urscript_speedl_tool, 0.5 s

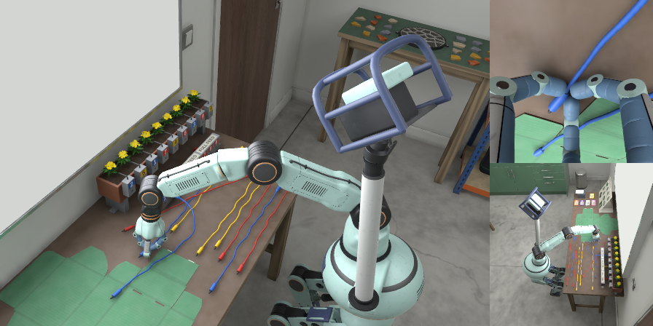R -218 1227 945, -7 99 -12, 86 0 -52, 8, tips 0 -15 133, 7 4 133, -12 7 132. Base. Camera 1228, 5 65 75, 100 -8 0

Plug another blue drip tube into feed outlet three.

speedl(in_tool([0.000, 0.000, -0.006, 0.00, 0.00, 0.00]), a=5)
rq_move(254)
set_thumb([0.000, 0.031, -0.022])
set_index([-0.037, -0.021, -0.039])
set_middle([0.038, -0.022, -0.032])
set_base([0.000, 0.000, 0.000])
